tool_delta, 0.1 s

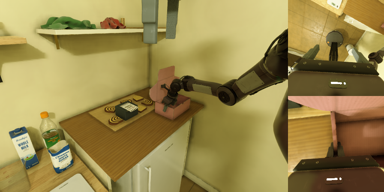R 151 525 927, -24 95 22, 68 0 73, 9. L 34 12 306, 0 100 0, 41 0 91, 110. Base. Camera 1472, 0 41 91, 100 0 0

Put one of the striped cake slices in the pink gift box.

R501500500500501500491 L500500500500500500500
